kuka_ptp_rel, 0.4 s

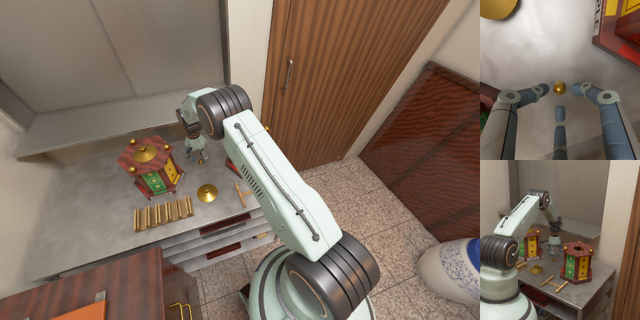R joints 0 59 67 0 50 -11, 626 2 44, -1 0 -100, 98 20 -1, 39, tips 0 -28 147, 24 14 146, -24 14 146. Torso joints 310. Base. Head -34 51. Camera 32 167 756, 52 -35 -78, -56 -83 0

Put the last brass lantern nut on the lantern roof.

PTP_REL {A1 0.14, A2 2.28, A3 -0.07, A4 0.17, A5 -2.93, A6 -0.32}
GRIP(21.9)
SET_thumb({thumb_x 0.0, thumb_y 8.1, thumb_z -0.6})
SET_index({index_x -8.2, index_y -4.7, index_z -1.6})
SET_middle({middle_x 7.9, middle_y -5.3, middle_z -1.2})
